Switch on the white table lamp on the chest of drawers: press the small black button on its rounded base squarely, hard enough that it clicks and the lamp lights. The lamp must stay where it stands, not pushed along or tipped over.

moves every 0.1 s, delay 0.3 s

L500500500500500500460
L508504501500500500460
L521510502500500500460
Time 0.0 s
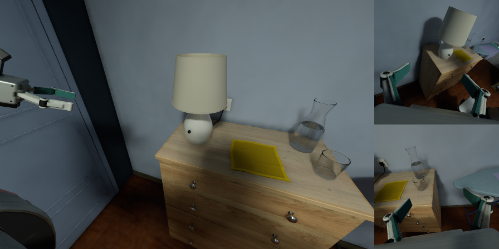C531 R650572279524545586597494476144e631596158 L398550365576544547555493417144e353591288

L541519505500499500460
L561528508501499500460
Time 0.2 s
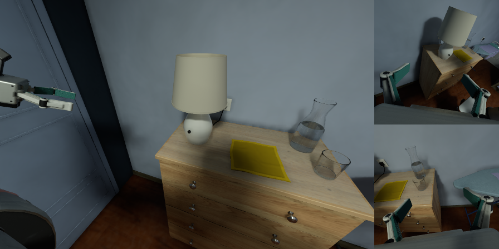C531 R650572279524545586597494476144e631596158 L398550365576544547555493417141e353591288

L575534510501498500460e526535510
L583539509501498499460e531539510
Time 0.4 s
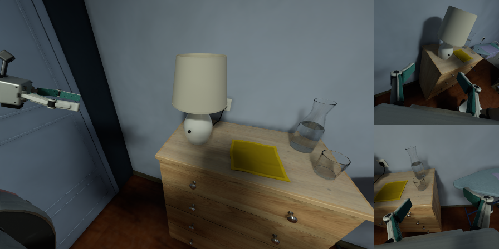C531 R650572279524545586597494476144e631596158 L403552366576544547555493417103e354593288

L585543507502498498460e535542508
L585545505503498497460e537544504
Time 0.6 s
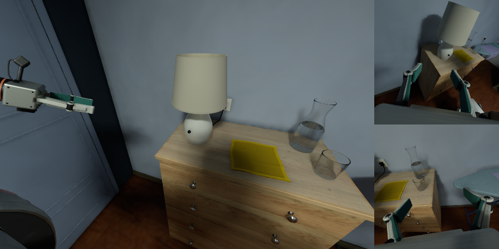C531 R650572279524545586597494476144e631596158 L413557367576544548556494418065e357598289

L584547504504496496469e542548498
L584547504506495495500e547551493
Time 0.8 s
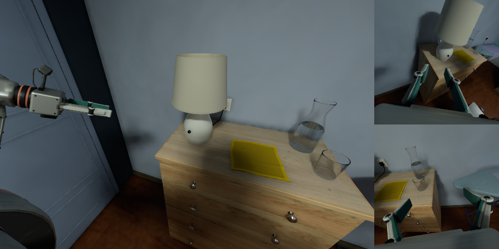C531 R650572279524545586597494476144e631596158 L426563369575544549557494418030e362604291

L583547504508492494500e555555484
L581546504510491492500e564559475
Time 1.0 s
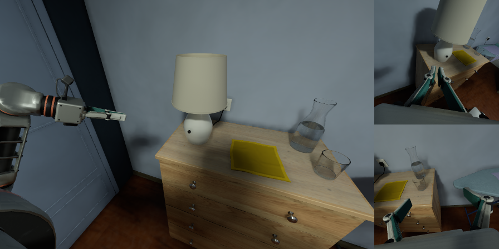C531 R650572279524545586597494476144e631596158 L439570370575542551558494419000e368611291

L578545504512489490500
L575545505514488488500
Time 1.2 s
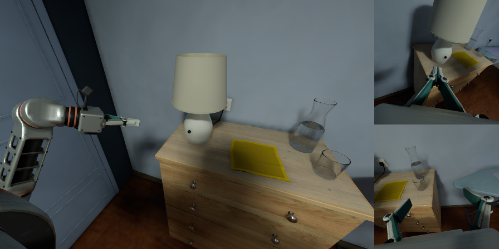C531 R650572279524545586597494476144e631596158 L451578371574539555561495421000e375618290

L570542506516488487500
L562538508516489487500
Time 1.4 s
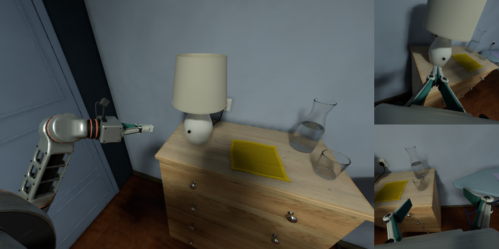C531 R650572279524545586597494476144e631596158 L463585372573532561565497424000e385628286

L551531511515490488500
L540523514514491489500
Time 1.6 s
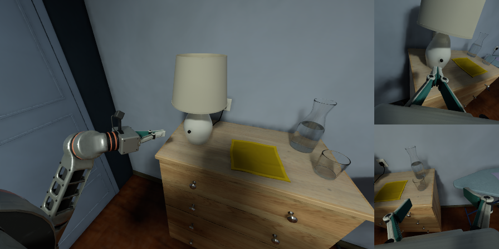C531 R650572279524545586597494476144e631596158 L474592373571522567569498428000e398637277

L527516513511493492500
L516509508
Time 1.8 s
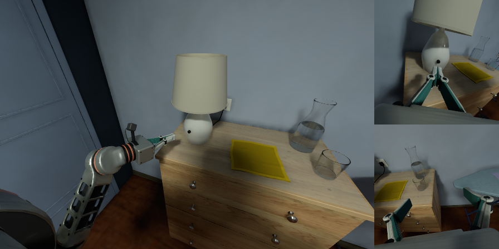C531 R650572279524545586597494476144e631596158 L485597375567509573574499432000e411642268

hold
hold
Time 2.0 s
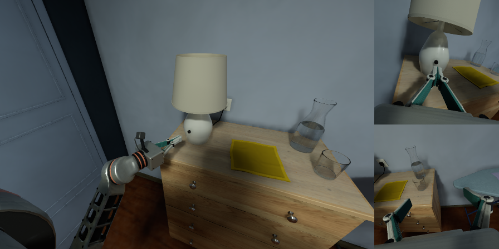C531 R650572279524545586597494476144e631596158 L488599376565503576576500435000e419644262

hold
hold
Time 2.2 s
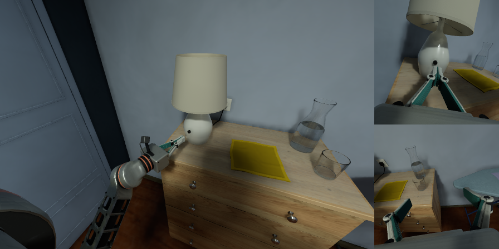C531 R650572279524545586597494476144e631596158 L490600377564500577577500436000e422645260

hold
L500500501
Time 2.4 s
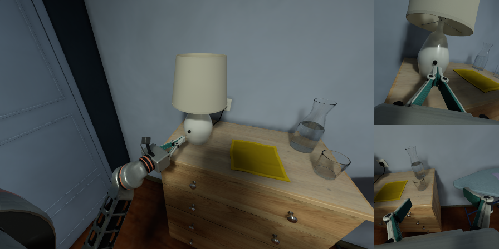C531 R650572279524545586597494476144e631596158 L490600377564500577577500436000e422645260

L501499504
L502498506
L503497507
L503496506
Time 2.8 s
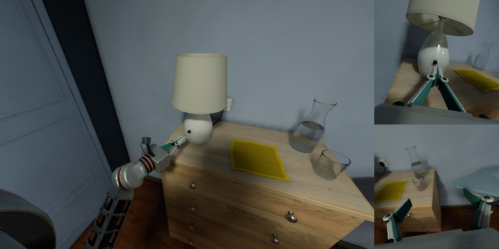C531 R650572279524545586597494476144e631596158 L490600377564500577577500436000e422645260

L504496506
L504497506
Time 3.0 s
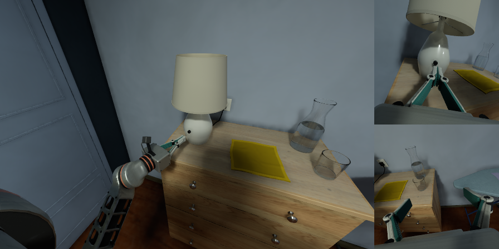C531 R650572279524545586597494476144e631596158 L491600379564500577577500436000e423645261

L504498507
L503498507
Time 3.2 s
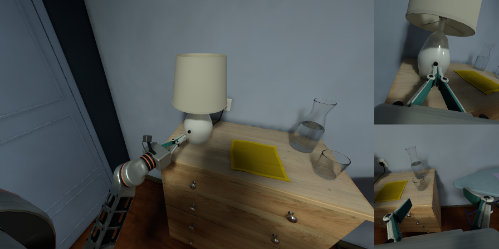C531 R650572279524545586597494476144e631596158 L491599379564500577577500436000e423645263

L503498507
L503498506
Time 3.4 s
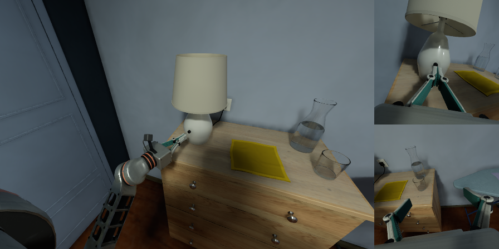C531 R650572279524545586597494476144e631596158 L492599381564500577577500436000e424645264

L504498506
L504499506
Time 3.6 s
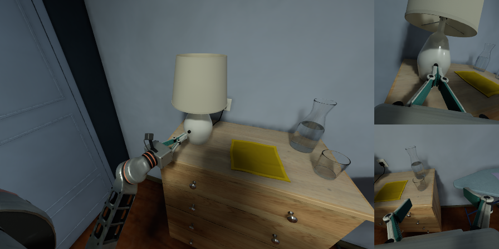C531 R650572279524545586597494476144e631596158 L492599382564500577577500436000e424644265

L504499506
L504500506
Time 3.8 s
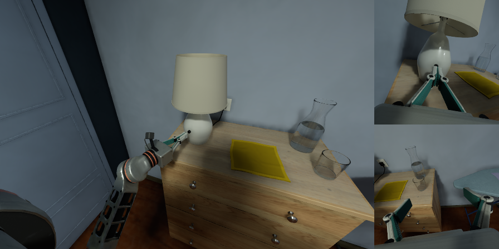C531 R650572279524545586597494476144e631596158 L493598383564500577577500436000e425644266

L504499506
L504500506
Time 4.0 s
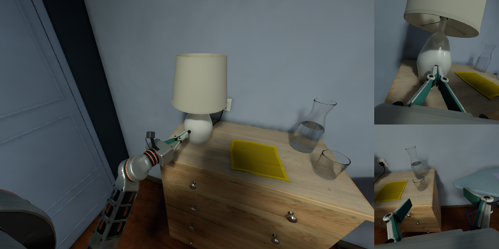C531 R650572279524545586597494476144e631596158 L493598383564500577577500436000e426644267

L504500506
L504500505
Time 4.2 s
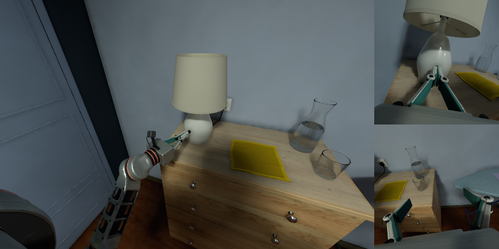C531 R650572279524545586597494476144e631596158 L494598384564500577577500436000e426644268

L503500505
L503500504
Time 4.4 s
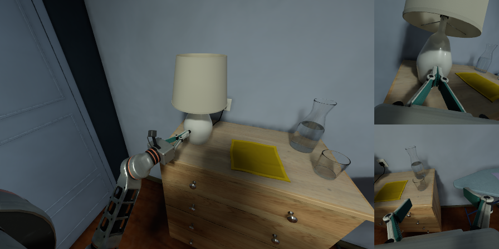C531 R650572279524545586597494476144e631596158 L495598385564500577577500436000e427644269

L503500504
L503500504
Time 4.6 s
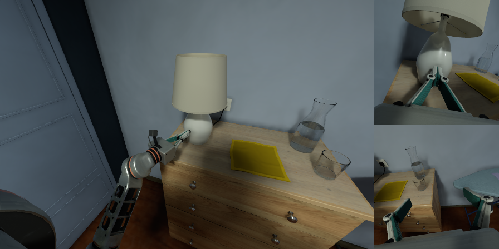C531 R650572279524545586597494476144e631596158 L495598386564500577577500436000e427644270

L503500504
L503500504
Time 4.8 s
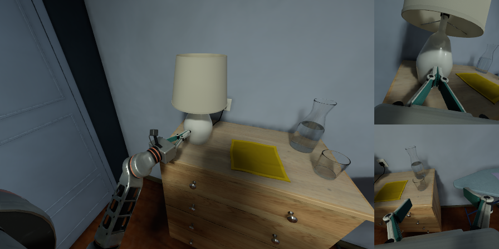C531 R650572279524545586597494476144e631596158 L495598387564500577577500436000e428644270

L500500500
hold
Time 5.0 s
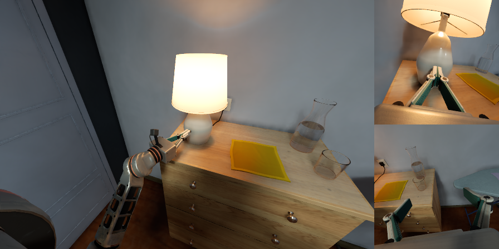C531 R650572279524545586597494476144e631596158 L496598387564500577577500436000e428644271

hold
hold
hold
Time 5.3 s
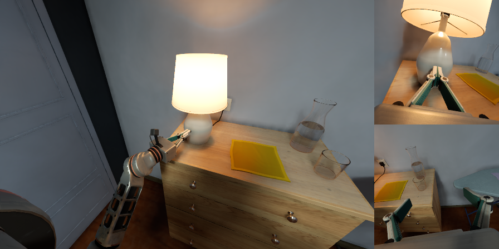C531 R650572279524545586597494476144e631596158 L496598387564500577577500436000e428644271

hold
L493499489500500500540
L484497476500500500540
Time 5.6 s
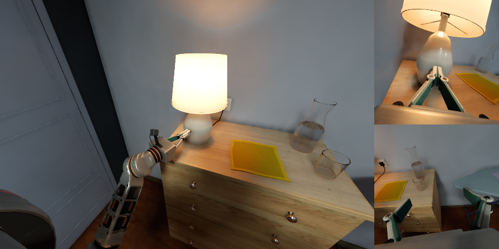C531 R650572279524545586597494476144e631596158 L496598387564500577577500436000e428644270

L474493462500500500540
L468489454500500500540
L467485454500500500540
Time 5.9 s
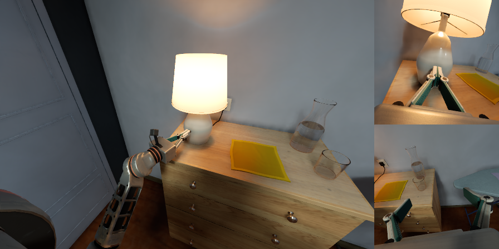C531 R650572279524545586597494476144e631596158 L494598384564500577577500436001e426644268

L470482457500500500540
L477483466500500500540
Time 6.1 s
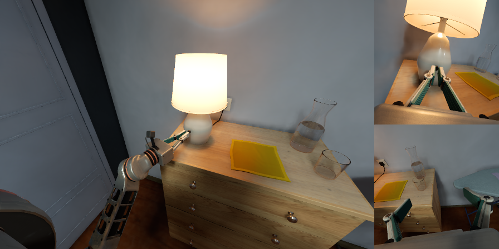C531 R650572279524545586597494476144e630596158 L489597378564500577577500436040e422644262

L483486474500500500540
L490492485500500500540
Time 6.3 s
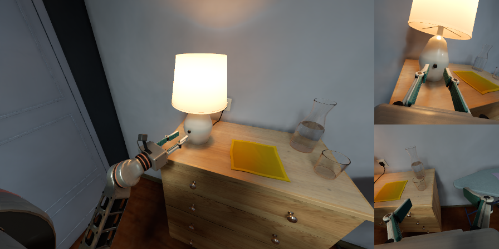C531 R650572279524545586597494476144e631596158 L486595372564500577577500436067e418644257

L495496493500500500535
hold
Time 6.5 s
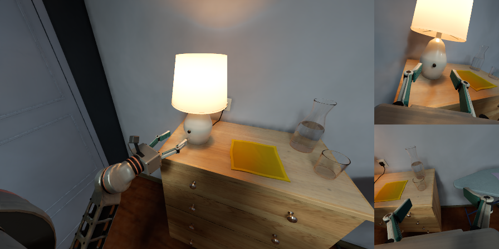C531 R650572279524545586597494476144e631596158 L482592367564500577577500436099e416644254

hold
hold
